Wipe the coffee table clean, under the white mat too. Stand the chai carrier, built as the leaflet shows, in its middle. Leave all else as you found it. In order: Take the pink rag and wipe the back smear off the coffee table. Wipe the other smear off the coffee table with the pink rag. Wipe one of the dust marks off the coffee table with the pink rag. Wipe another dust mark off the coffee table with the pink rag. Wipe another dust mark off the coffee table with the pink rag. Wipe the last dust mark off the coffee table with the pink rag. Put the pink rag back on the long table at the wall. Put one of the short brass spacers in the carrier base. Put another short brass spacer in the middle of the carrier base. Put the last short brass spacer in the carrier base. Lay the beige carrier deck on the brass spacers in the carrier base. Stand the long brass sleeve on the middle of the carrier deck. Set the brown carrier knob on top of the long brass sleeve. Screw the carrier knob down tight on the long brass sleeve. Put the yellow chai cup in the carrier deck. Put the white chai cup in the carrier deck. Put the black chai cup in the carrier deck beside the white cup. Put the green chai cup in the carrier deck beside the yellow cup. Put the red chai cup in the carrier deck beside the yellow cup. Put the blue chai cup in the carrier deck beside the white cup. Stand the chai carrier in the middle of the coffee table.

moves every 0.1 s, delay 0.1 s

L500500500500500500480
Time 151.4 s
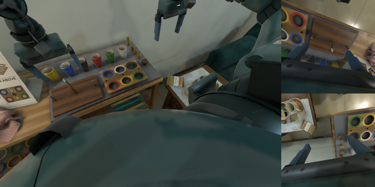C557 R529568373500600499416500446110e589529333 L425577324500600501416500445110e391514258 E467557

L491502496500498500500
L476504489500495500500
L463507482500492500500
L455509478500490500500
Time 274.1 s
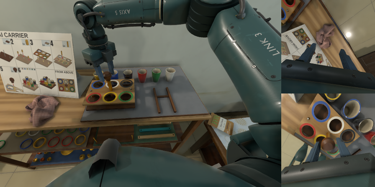C546 R463572346500600500546500589048e534511322 L383550313503599514427511432070e365532242 E486546

R500500500500449500500
R500500500500448500500
R500501500501448499500e500506502
R500501500501448499500
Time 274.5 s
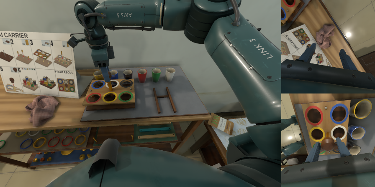C546 R463572346500600500469500595048e535515324 L383550313503599514427511432070e365532242 E486546

R499500500500448500500
R500500500500448500500
R500500500500448500500
R500500500500448500500e500503501
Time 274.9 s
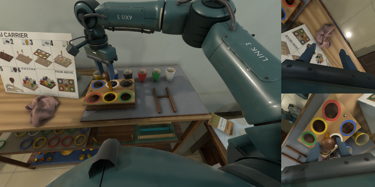C546 R463572346500600500406500534048e535519325 L383549313503599514427511432070e365532242 E486546

R500500500501448500500
R500500500501448500500
R500500500501447499500
R500500500500448499500
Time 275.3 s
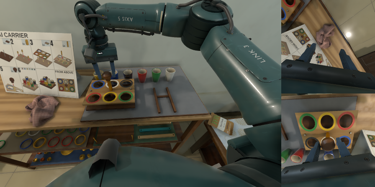C546 R463572346500600500410500457048e535521326 L383549313503599514427511432070e365532243 E486546

R500500500500451500460
R500500500500469500460
R500500500500489500460
R500500500501498500462
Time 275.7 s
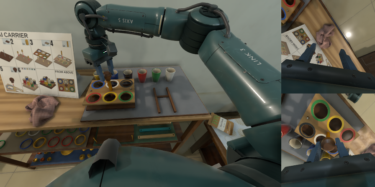C546 R463572346500600500447500415038e535523326 L383549313503599514427511432070e365532242 E486546

hold
hold
R500500500500501500500
hold
hold
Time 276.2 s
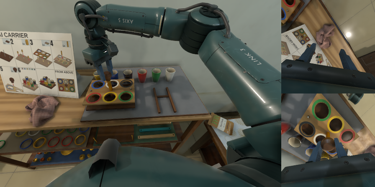C546 R463572346500600500448500415036e535523326 L383549313503599514427511432070e365532242 E486546

R500500500500522500500
R500500500500544500500
R500500500499552500500e499492498
R500500500499553500500
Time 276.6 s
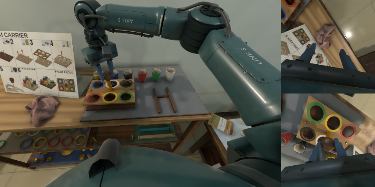C546 R463572346500600500423500436036e535522326 L383549313503599514427511432070e365532242 E486546

R500500500500552500500
R500500500500551501500
R500500500499552501500
R500500500499552501500
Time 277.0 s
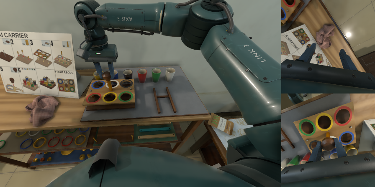C546 R463572346500600500402500520036e535519325 L383550313503599514427511432070e365532242 E486546

R500500500500553501500e500492497
R500500500500552501500
R500500500500552501500
R500500500500552501500
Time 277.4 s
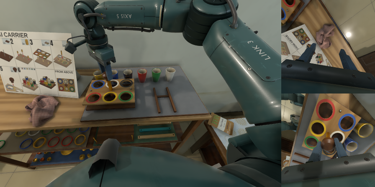C546 R463571346500600500439500579036e534516324 L383549313503599514427511432070e365532243 E486546

R499500500500552501500
R499500501500553501500e498490496
R500499501500553501500
R500499501500552501500
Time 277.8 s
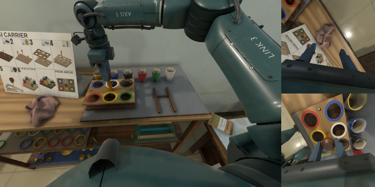C546 R463572346500600500513500599036e534513323 L383549313503599514427511432070e365532243 E486546

R500499501500552500500
R500499501500552500500
R500499501500552501500
R500499501500552501500e497489494
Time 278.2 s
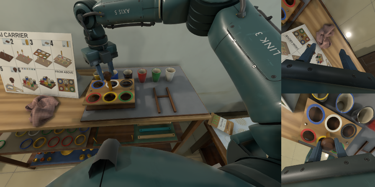C546 R463572346501600500581500559036e533509321 L383549313503599514427511432070e365532243 E486546

R500499501500553501500
R500499501500552501500
R500499501500552501500
R500499501500552501500
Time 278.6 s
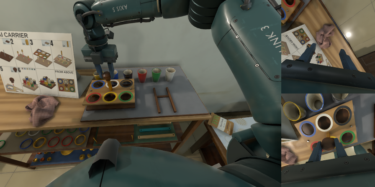C546 R463572346501600500599499483036e531505319 L383549313503599514427511432070e365532243 E486546

R500499501500552501500e496489492
R500499501500552501500
R500499501500552501500
R500499501501552501500
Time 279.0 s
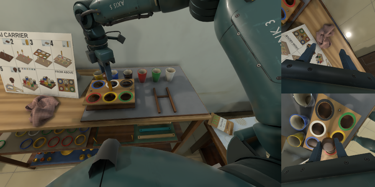C546 R463572346501600499557499418036e529501316 L383549313503599514427511432070e365532243 E486546

R500499501501553501500
R500499501501548501500
R500499501501529501500
R500499501501510500500
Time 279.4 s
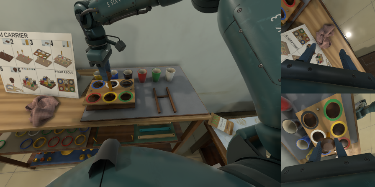C546 R463572346500600499483499401036e526498312 L383549313503599514427511432070e365532243 E486546

hold
hold
R500499501501478500512
R500499501501456500500
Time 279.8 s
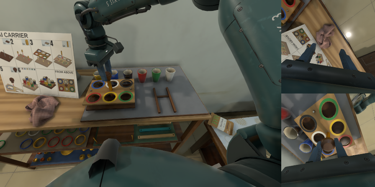C546 R463572346500600499479499402036e527498312 L383549313503599514427511432070e365532242 E486546

R500499501501448500500
R500501499501448499500e505507506
R500500499501448499500
R500500499500447499500
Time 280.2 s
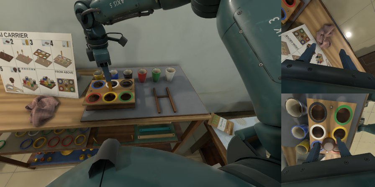C546 R463572346500600500545500411048e529500315 L383549313503599514427511432070e365532242 E486546

R500500500500448499500
R500501501500448500500
R500500500500448500500
R500500500500448500500
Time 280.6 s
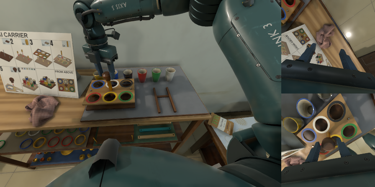C546 R463572346500600500598500481048e532506319 L383549313503599514427512432070e365532243 E486546

R500500499501448500500
R500500500501448500500e502506504
R500500500500448499500
R500500500500448499500
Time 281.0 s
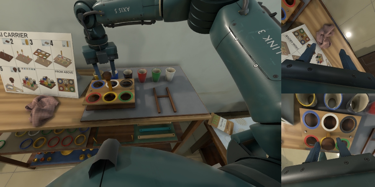C546 R463571346500600500582500557048e533509321 L383549313503599514427511432070e365532243 E486546

R500501500500447500500
R500500500500447500500
R500500500501448500500
R500500500501448500500
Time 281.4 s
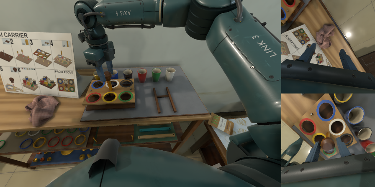C546 R463571346500600500516500599048e534514323 L383549313503599514427511432070e365532243 E486546

R500500499500449500500e501504502
R500500500500448500500
R500500500501448499500
R500501500501448499500
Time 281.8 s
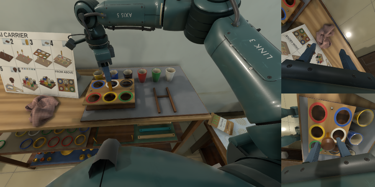C546 R463571346500600500449500586048e535516324 L383549313503599514427511432070e365532243 E486546

R500500500500448500500
R500500500500448500500
R500500500500448500500
R500500500500448499500
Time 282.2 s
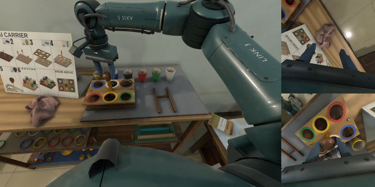C546 R463572346500600500403500524048e535519325 L383549313503599514427511432070e365532242 E486546

R500500500501448500500
R500500499501448500500e500502501
R500500500501448499500
R500500500500451499460
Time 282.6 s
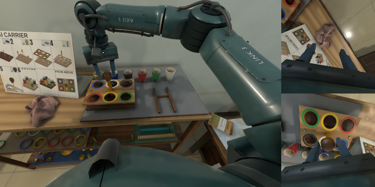C546 R463572346500600500415500447048e535521326 L383549313503599514427511432070e365532242 E486546

R500500500500470500460
R500500500500489500460
R500500500500498500462
hold
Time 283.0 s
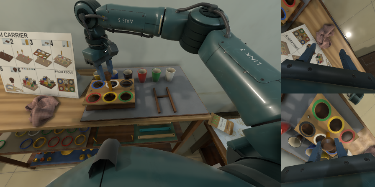C546 R463572346500600500449500414037e535523326 L383549313503599514427511432070e365532242 E486546

hold
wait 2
R500500500500523500500
R500500500500545500500
R500500500499552500500
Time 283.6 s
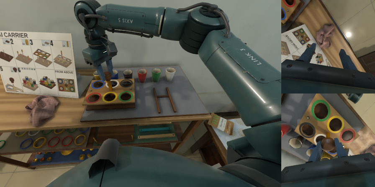C546 R463572346500600500438500422037e535522326 L383549313503599514427511432070e365532242 E486546

R500500500499552501500e500492498
R500500500500553501500
R500500500500552501500
R500500500499552501500
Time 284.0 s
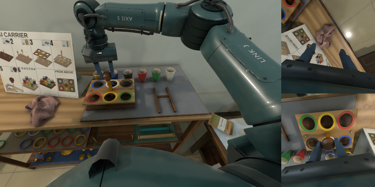C546 R463571346500600500400500490037e535519325 L383549313503599514427511432070e365532243 E486546

R500500500499552501500
R500500500500552501500
R500500500500553501500
R500500500500552501500e500491497
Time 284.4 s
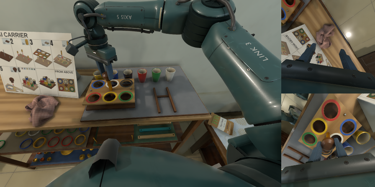C546 R463571346501600500423501564037e534517325 L383549313503599514427511432070e365532243 E486546

R500500500500552501500
R500500500500552501500
R500500500500553500500
R500500500500553500500
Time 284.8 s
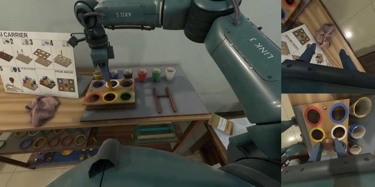C546 R463572346500600500503500600037e534513323 L383549313503599514427511432070e365532243 E486546

R500499500500552500500
R500499500500552500500e498489495
R500499500500552501500
R500499501500552501500
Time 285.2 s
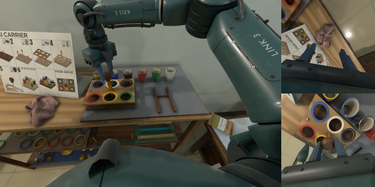C546 R463572346500600500567500575037e533511322 L383549313503599514427511432070e365532242 E486546

R500499501499553501500
R500499501499553501500
R500499501500552501500e497489493
R500499501500553501500
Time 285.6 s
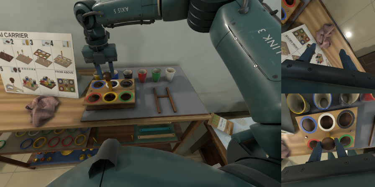C546 R463572346501600500600499505037e532507320 L383550313503599514427511432070e365532242 E486546

R500499501500552501500
R500499501500552501500
R500499501500553501500
R500499501500552501500
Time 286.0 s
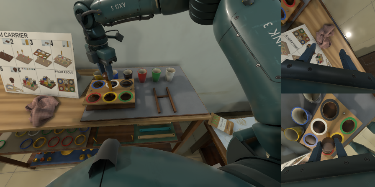C546 R463572346501600499572499431037e530503317 L383549313503599514427511432070e365532243 E486546

R500499501501552501500e494488490
R500499501501553501500
R500499501501548501500
R500499501501530500500
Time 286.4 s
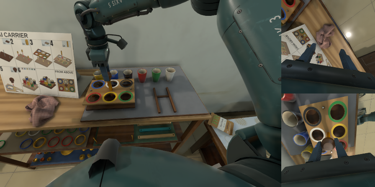C546 R463572346500600499492499400037e527498312 L383549313503599514427511432070e365532243 E486546

hold
hold
hold
R500499501501478500511
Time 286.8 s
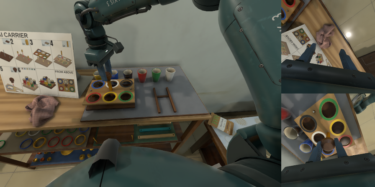C546 R463572346500600499474500403037e526497312 L383549313503599514427511432070e365532243 E486546

R500499501501455500500
R500500500500447499500
R500501499500447499500
R500500499501449500500
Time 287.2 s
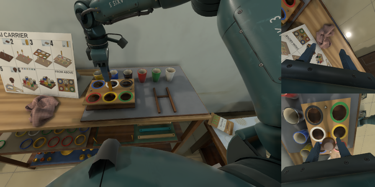C546 R463572346500600500536500407048e529501316 L383549313503599514427511432070e365532242 E486546

R500500499501448500500
R500501500500448499500
R500501501500448499500e502507505
R500500500500448500500
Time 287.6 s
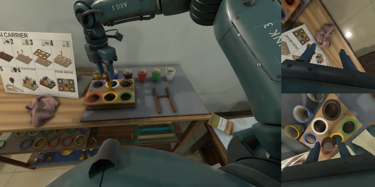C546 R463572346500600500588500452048e531505318 L383549313503599514427511432070e365532243 E486546

R500500499501447500500
R500500500501448500500
R500500500500448500500
R500500500500449499500
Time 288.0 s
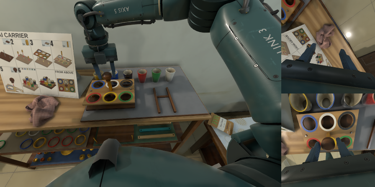C546 R463572346500600500595500530048e533508321 L383550313503599514427511432070e365532242 E486546

R500500500501448499500
R500500500501448500500
R500500500500448500500
R500500500500448499500
